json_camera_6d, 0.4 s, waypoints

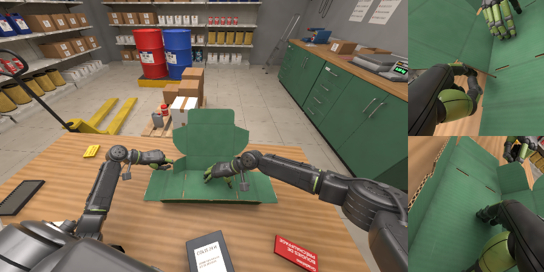R 65 219 659, -3 73 68, -97 -18 16, 96, tips 15 -12 123, 21 105 124, 5 105 125, -13 107 121, -28 104 102. L -192 160 695, 24 65 72, -88 45 -11, 0, tips 33 -78 94, 29 -110 122, 5 -41 64, -9 -38 59, -22 -38 55. Base. Head 19 42. Camera 1420, 0 -74 -67
{"right": {"position": [0.065, 0.219, 0.659], "rotation": [-0.239, 0.660, -0.713, -0.971, -0.181, 0.157], "gripper": 0.096, "thumb": [0.015, -0.012, 0.123], "index": [0.021, 0.105, 0.124], "middle": [0.005, 0.105, 0.125], "ring": [-0.013, 0.107, 0.121], "little": [-0.028, 0.104, 0.102]}, "left": {"position": [-0.192, 0.160, 0.695], "rotation": [0.400, 0.614, -0.681, -0.884, 0.453, -0.110], "gripper": 0.000, "thumb": [0.033, -0.078, 0.094], "index": [0.029, -0.110, 0.122], "middle": [0.005, -0.041, 0.064], "ring": [-0.009, -0.038, 0.059], "little": [-0.022, -0.038, 0.055]}, "base": [0.000, 0.000, 0.000], "head": [0.333, 0.737]}

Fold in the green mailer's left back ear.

{"right": {"position": [0.067, 0.227, 0.665], "rotation": [-0.243, 0.660, -0.711, -0.970, -0.161, 0.181], "gripper": 0.096, "thumb": [0.015, -0.012, 0.123], "index": [0.021, 0.105, 0.124], "middle": [0.002, 0.110, 0.126], "ring": [-0.012, 0.107, 0.122], "little": [-0.028, 0.104, 0.103]}, "left": {"position": [-0.122, 0.181, 0.672], "rotation": [0.511, 0.574, -0.640, -0.827, 0.531, -0.185], "gripper": 0.000, "thumb": [0.033, -0.078, 0.094], "index": [0.029, -0.110, 0.122], "middle": [0.005, -0.041, 0.064], "ring": [-0.009, -0.038, 0.059], "little": [-0.022, -0.037, 0.055]}, "base": [0.000, 0.000, 0.000], "head": [0.334, 0.737]}
